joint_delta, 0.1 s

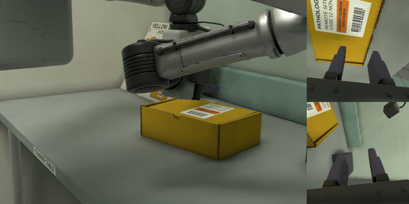R joints 80 14 -119 128 -11 -107 22, 437 2 193, 97 16 -18, 17 2 98, 38. L joints 85 40 -96 106 85 -82 -14, 499 164 163, -2 -1 -100, -99 -16 2, 43. Torso joints 356. Base. Camera -137 -636 336, 55 80 -23, 82 -57 0

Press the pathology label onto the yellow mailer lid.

R500500501501500499499540 L527574508556522480479540 B500500500
